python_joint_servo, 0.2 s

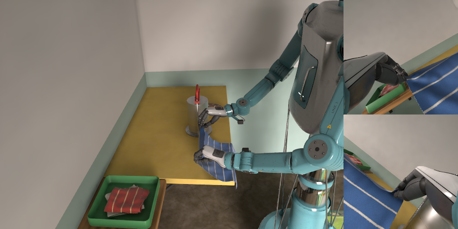R joints 19 23 -56 75 105 31 -63, 524 -116 126, 65 18 -74, 74 10 67, 0, tips 14 37 125, 19 52 126, 4 49 127. L joints 22 32 -61 73 87 27 -28, 520 150 127, 61 -37 -71, -74 6 -67, 0, tips 14 -42 124, 23 -49 125, 5 -48 125. Torso joints 473. Base. Camera 438 1082 865, 16 -86 -48, -99 -14 -8
right.servo_j([0.329, 0.402, -0.969, 1.315, 1.827, 0.546, -1.093])
right.gripper.move(0.000)
right.move_thumb(0.014, 0.037, 0.125)
right.move_index(0.019, 0.052, 0.126)
right.move_middle(0.004, 0.049, 0.127)
left.servo_j([0.388, 0.553, -1.066, 1.278, 1.512, 0.476, -0.485])
left.gripper.move(0.000)
left.move_thumb(0.014, -0.042, 0.124)
left.move_index(0.023, -0.049, 0.125)
left.move_middle(0.005, -0.048, 0.125)
torso.move(0.473)
base.move(0.000, 0.000, 0.000)

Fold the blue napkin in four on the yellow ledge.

right.servo_j([0.371, 0.345, -0.982, 1.188, 1.751, 0.543, -1.012])
right.move_thumb(0.017, 0.058, 0.118)
right.move_index(0.019, 0.038, 0.120)
right.move_middle(0.005, 0.041, 0.123)
left.servo_j([0.449, 0.511, -1.118, 1.145, 1.417, 0.493, -0.340])
left.gripper.move(0.001)
left.move_thumb(0.017, -0.057, 0.118)
left.move_index(0.020, -0.037, 0.121)
left.move_middle(0.005, -0.043, 0.123)
